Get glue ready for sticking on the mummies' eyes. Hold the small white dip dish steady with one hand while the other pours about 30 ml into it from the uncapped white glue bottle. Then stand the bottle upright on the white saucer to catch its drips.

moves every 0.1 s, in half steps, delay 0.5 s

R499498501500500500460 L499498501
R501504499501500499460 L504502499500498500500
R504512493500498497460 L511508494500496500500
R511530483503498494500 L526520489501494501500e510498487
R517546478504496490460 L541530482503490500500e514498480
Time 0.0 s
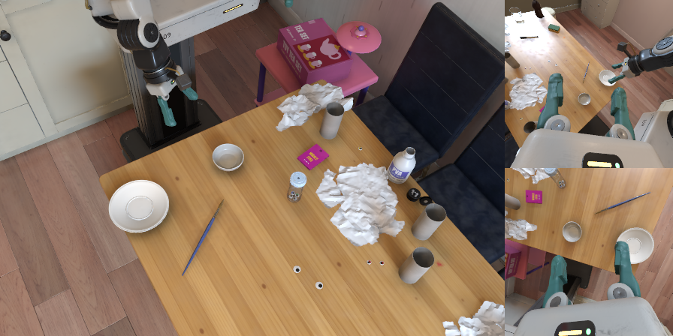C557 R475717423538590480451501413072e436609480 L518665455475550417405504531072e540629575

R521566476506494486479 L560542475503484500500e514492472
R523584483507494482500 L574556470504478501500e513484459
R520596497509492477500 L582564470506476503500e509478449
R515604513509492477500 L585570473506474503500e501470438
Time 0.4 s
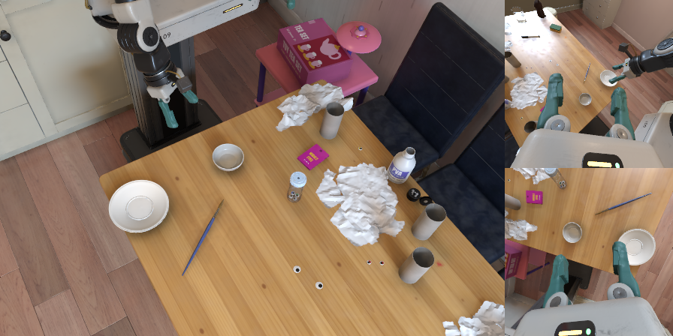C557 R475718423539590480452502412066e437609478 L519666455476550417405504530072e540629575

R517602523509492477500 L585574478506472500500
R519598528509492477500 L585578484506470500500
R522586526507492482500 L582582492507470501500
R525572517506494486500 L578584499506470503500
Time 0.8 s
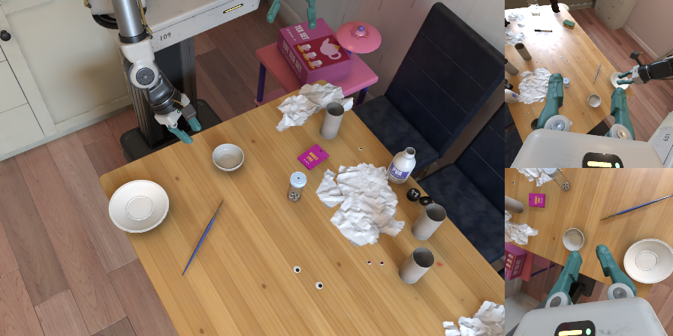C557 R480731419548587486456510411022e442616458 L531675450484551416402503520072e544628569

R524552510504496490500 L576584506506468500500
R520532506501498493500 L575586511506466500500e495498404
R511516503 L576584509507466501500e504512407
L576584506507466501500e512526410
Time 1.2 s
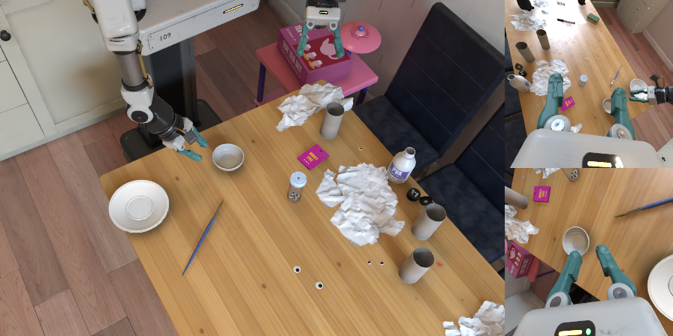C557 R485756423563578497465525410022e444635436 L551694444501555417400500499072e544622554

L578584502508468500500e517536411
L581584497508468500500e515546410
L582584492507468501500e512554410
L584582491507468501500e508562411
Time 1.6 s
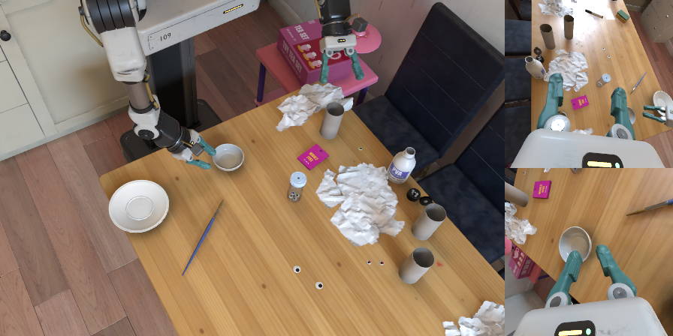C557 R489765424568574500469529410022e446649428 L564710444515558420402498480072e544621536

L581580488507470501500e493568404
L575578485507470501500e471576394
L564568482507472501500e457576399
L551552481506476500500e456572417
